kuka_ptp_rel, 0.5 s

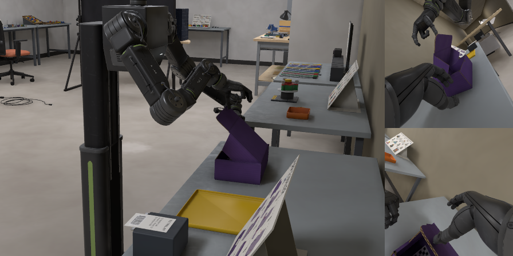R joints 37 20 -70 121 0 -73 61, 435 79 1065, 25 26 -93, 87 36 33, 71, tips 13 -2 105, 20 81 106, 5 81 106, -9 33 56, -18 32 50. L joints 5 49 -34 81 -47 54 77, 399 211 901, 9 -54 -83, -29 79 -54, 32, tips 12 -17 105, 20 -61 105, 6 -61 105, -9 -34 55, -18 -33 50. Torso joints 889. Base. Camera 672 -1698 1458, -22 94 -27, 97 24 2

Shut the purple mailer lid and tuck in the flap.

R: PTP_REL {A1 -0.03, A2 -0.02, A3 -0.04, A4 0.10, A5 -0.10, A6 -0.11, A7 0.02}
R: GRIP(71.1)
R: SET_thumb({thumb_x 0.0, thumb_y -0.6, thumb_z -0.9})
L: PTP_REL {A1 5.83, A2 -3.58, A3 -2.86, A4 -8.44, A5 -2.77, A6 10.23, A7 -7.42}
L: GRIP(31.7)
